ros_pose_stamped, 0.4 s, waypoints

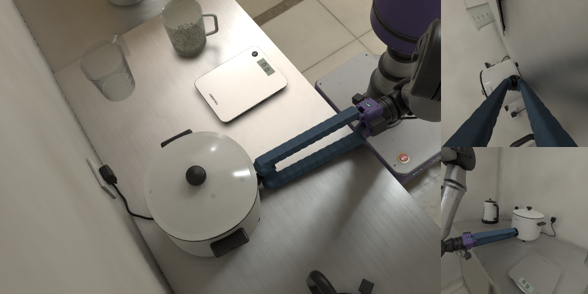R 208 -706 954, -12 -99 -8, 50 1 -86, 22. Camera 556 -914 1979, -42 13 -90, 53 84 -12
pose: {position: {x: 0.2077, y: -0.7061, z: 0.9539}, orientation: {x: 0.231, y: 0.698, z: -0.664, w: 0.136}}
gripper: {position: 0.0220}

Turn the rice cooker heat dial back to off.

pose: {position: {x: 0.2072, y: -0.7083, z: 0.9542}, orientation: {x: 0.230, y: 0.700, z: -0.662, w: 0.137}}
gripper: {position: 0.0080}
